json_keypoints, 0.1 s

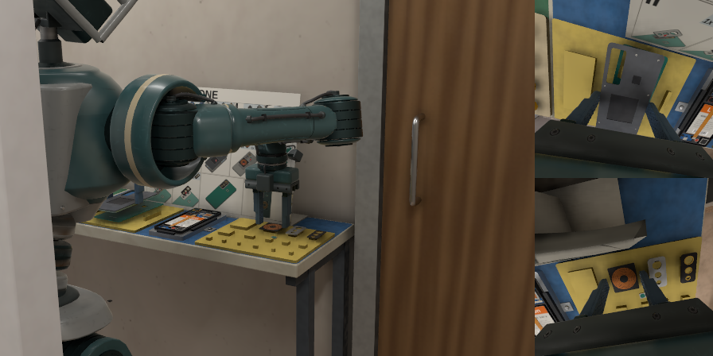R 491 -163 30, 0 0 -100, 5 -100 0, 54. L 437 215 49, 0 0 -100, 3 -100 0, 80. Base. Camera -867 -924 527, 84 48 -25, 49 -87 -1
{"right": {"points": [490.9, -162.2, 149.6, 489.4, -125.5, 29.4, 493.2, -199.6, 29.7]}, "left": {"points": [436.5, 214.9, 168.7, 438.4, 165.6, 48.5, 435.4, 265.3, 48.9]}, "base": [0.0, 0.0, 0.000]}

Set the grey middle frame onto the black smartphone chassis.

{"right": {"points": [490.9, -162.3, 149.5, 489.4, -125.6, 29.4, 493.2, -199.6, 29.6]}, "left": {"points": [437.4, 159.9, 168.7, 438.8, 112.0, 48.5, 436.7, 208.9, 48.9]}, "base": [-0.1, 0.2, 0.000]}
